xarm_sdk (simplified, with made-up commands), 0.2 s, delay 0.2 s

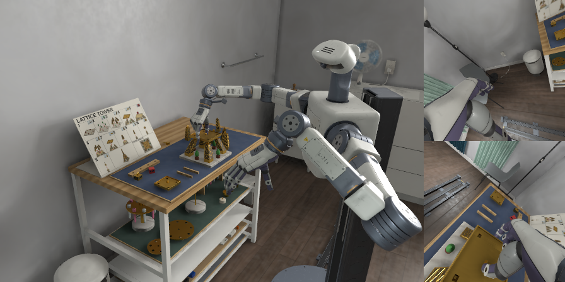R 547 -409 139, -7 -7 -100, 57 82 -10, 39, tips 15 10 124, 15 83 125, 7 45 63, -10 43 56, -22 42 51. L 406 363 299, 0 0 -100, -100 0 0, 96, tips 15 12 123, 21 -106 124, 4 -106 125, -13 -107 122, -28 -104 102. Base. Camera 530 1212 806, -2 -92 -40, -100 1 1
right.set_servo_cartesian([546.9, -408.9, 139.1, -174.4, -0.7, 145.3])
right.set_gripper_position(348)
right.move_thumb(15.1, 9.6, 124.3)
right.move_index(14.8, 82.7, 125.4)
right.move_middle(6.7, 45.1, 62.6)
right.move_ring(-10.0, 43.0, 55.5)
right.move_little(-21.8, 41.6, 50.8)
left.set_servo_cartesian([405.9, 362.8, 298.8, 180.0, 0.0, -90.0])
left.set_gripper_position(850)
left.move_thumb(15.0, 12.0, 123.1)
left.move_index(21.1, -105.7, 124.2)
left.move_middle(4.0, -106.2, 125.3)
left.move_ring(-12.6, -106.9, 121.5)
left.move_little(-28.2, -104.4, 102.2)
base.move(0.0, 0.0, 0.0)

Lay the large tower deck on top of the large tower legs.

right.set_servo_cartesian([546.6, -408.6, 125.7, -174.3, -0.7, 145.3])
right.set_gripper_position(212)
right.move_thumb(15.2, 30.6, 122.3)
right.move_index(17.4, 61.7, 122.4)
right.move_middle(6.7, 44.3, 63.0)
right.move_ring(-10.1, 43.3, 55.3)
right.move_little(-21.1, 40.8, 51.4)
left.set_servo_cartesian([405.5, 363.2, 298.8, 180.1, 0.0, -90.0])
base.move(-0.1, -0.1, 0.0)
